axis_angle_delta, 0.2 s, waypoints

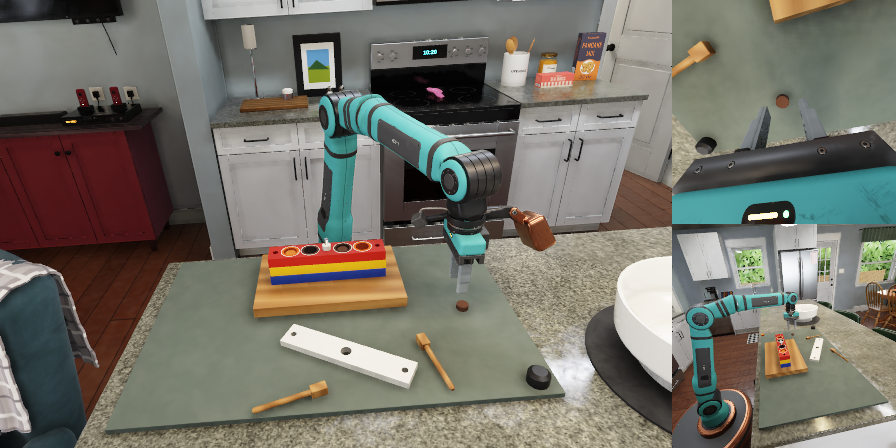R 605 424 82, 0 -1 -100, -95 -30 0, 40. Base. Camera 1345 391 610, -84 -25 -48, -25 97 -5

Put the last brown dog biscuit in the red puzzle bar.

position: 0.1 1.4 -2.2; rotation: 0.96 -0.26 -0.06 0.5
base: 0.0 0.0 0.0
